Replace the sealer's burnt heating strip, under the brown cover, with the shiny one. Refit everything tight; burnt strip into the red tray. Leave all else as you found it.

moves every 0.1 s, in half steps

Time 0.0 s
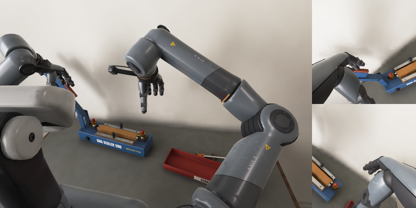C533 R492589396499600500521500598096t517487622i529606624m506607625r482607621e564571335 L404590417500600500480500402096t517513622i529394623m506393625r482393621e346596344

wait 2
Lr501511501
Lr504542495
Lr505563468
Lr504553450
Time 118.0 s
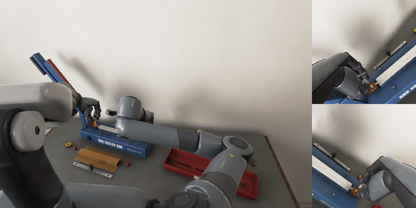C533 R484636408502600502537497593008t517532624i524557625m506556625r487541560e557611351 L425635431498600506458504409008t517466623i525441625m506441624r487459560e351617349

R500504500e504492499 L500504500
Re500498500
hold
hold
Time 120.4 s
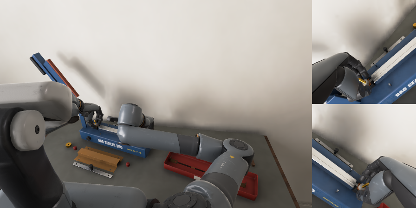C533 R484642408502600502537497593023t517527623i525566624m506567625r487540565e558613350 L425643431498600506458504409021t516471623i525434625m506435624r487460564e351619347

R500492500t500501500 L500492498i500501500r500500503
R500480500 L500482498
R500464502t500494500i501506500m500506500r500500501 L500462498t500506500i500496500m500495500
R503450503500498500500t500492500i501508500m500508500e505468505 L497438495t500509500i501492500m500491500
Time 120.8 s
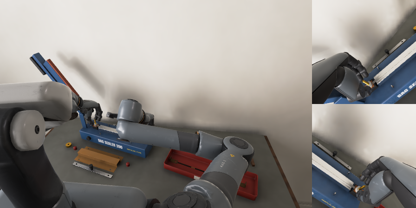C533 R484637408502600502536497593027t517525623i526569624m506569624r487540566e558611351 L425637431498600506458504409025t516474624i525433625m506432624r487460566e351618348

R511454512500490500500e518460496 L482440475500506500500
R522474526502476500500e531472481 L457464444500512502500
R530490534502464502500 L439488421500516502500
R534496540502462502500 L434498415502518502500
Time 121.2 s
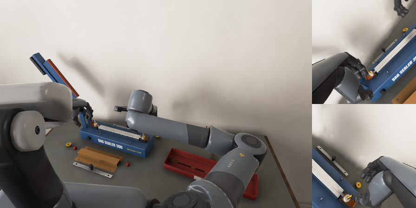C533 R489632414501600504518496598037t517520623i526574624m506574624r487540567e563605348 L415630418498600507450505414038t516480623i526426625m506426625r487460566e343612338

R534500540502462500500 L433500429502522502500
R534504540502462500500 L428502453500524502500
R531510536502462500500 L426506488500528502500
R528516533502462502500 L425516523500532502500
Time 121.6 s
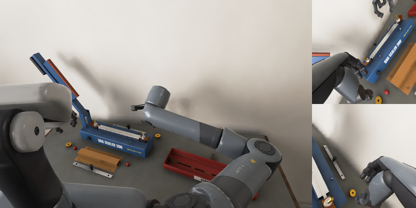C533 R496633422500600505489495599037t517520623i526574624m506574624r487540567e569605342 L400630411498600509434506425038t516480623i526426625m506426625r487460566e334608319

R523528528500470502500 L440538536500526502500
R520546524500484500500 L465570526500512502500
R514564517500494500500 L484588512
R508580506e500528492 L495588503
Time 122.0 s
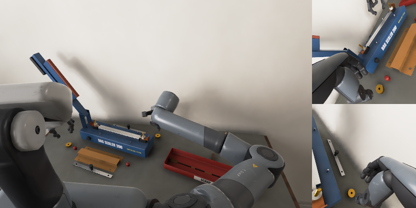C533 R499644427499600505478495597037t517520623i526574624m506574624r487540567e571608338 L393645415498600510428505431038t516480623i526426625m506426625r487460566e335614318

R502576500 L500572500
R500554498 L502548500
R500530498 L500526500
L500510500
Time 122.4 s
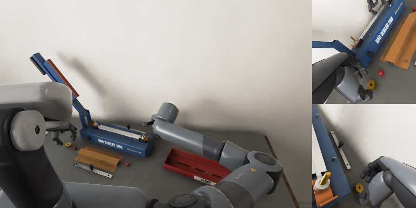C533 R499654427499600505478495597037t517520623i526574624m506574624r487540567e571613337 L393655415498600510428505431038t516480623i526426625m506426625r487460566e336618316

R500502500
hold
hold
R501510504 L499510496
R501520506502500498500 L498520492
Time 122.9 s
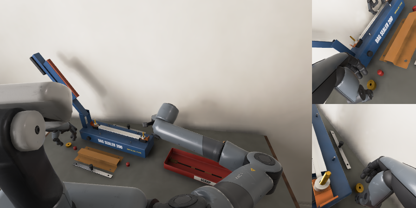C533 R499655427499600505478495597037t517520623i526574624m506574624r487540567e571613337 L393656415498599510428505431038t516480623i526426625m506426625r487460566e336618316

R501526506 L499526494
R500524502 L500524498
R500518500 L500516500
hold
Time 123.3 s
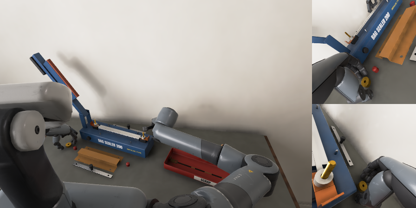C533 R499660428499600505478495597038t516520623i526574624m506574624r487540567e570616337 L393660414498599510428505431038t516480623i526426625m506426625r487460566e336620315

hold
Rt500503500i500498500m500498500 L500500500t501497500i500504500m500503500
Rt500508500i499493500m500492500 Lt500491500i499510500m500508500
Rt500512500i499489500m500489500 Lt500488500i499512500m500512500
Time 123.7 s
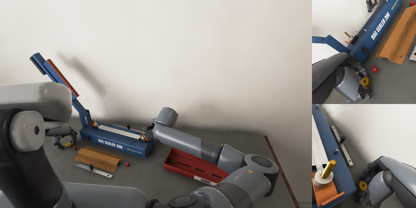C533 R499660428500600505478495597030t516524623i526570624m506570624r487540567e570616337 L393660414498599510428505431028t517476624i525432625m506431625r487460566e336620315

Ri499489500m500489500 Lt500490500i499507499m500510500
Rt501502500i500499500m500499500 Lt500497500i500504499m500505500
Rt501505499i500500499m500499499r500500498 Lt501499499i500504499m500500499
Rt501509497i500499499m500498498r500500497 Lt501495498i500506499m500501499r500500498
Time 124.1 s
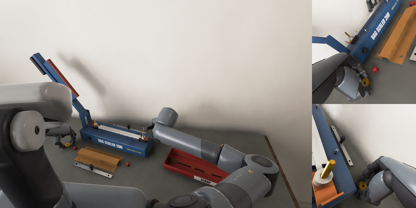C533 R499660428500600505478495597020t517529623i525566624m506565624r487540566e570616337 L393660414498599510428505431020t516473624i525437625m506436624r487460566e336620315

Ri500497499 Lt501490497i499507498m500503498r500500497
R500498500i500495499m500496499r500500497 L500498500
R500486500m500495499r500500497 L500486500t501493499i500505499r500500497
R498470498t500507499 L503470497m500502500r500500497
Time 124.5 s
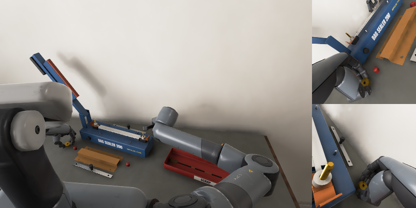C533 R500658428500600505478495597018t517530623i525565624m506565624r487540562e570615337 L393659414498599510428505431019t516472623i525437625m506437624r487460563e336620315

R494446493r500500497 L518450488e495478503
R488428482500504502500 L536436476r500500497e493470504
R473420463498510502500t501509498r500500497 L553424470
R459422446498514500500 L566424475498500500500
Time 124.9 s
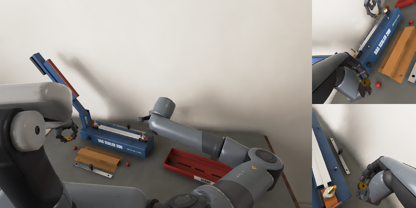C533 R495643422499600505483495598018t516530623i525565624m506564624r487540559e571610338 L402644410498599510428505431019t516472624i525437625m506437625r487460560e335614316

R451424439498514500500e492470518 L572432508t501492498i500506498r500499498
R451428439498514500500m500495498r500501499e488472521 L570440546t501491498m500503499r500499498
R457442444498514500500e486478522 L565446571t501490497i499507498
R465462453496512501500e488484519 L563452578r500499499
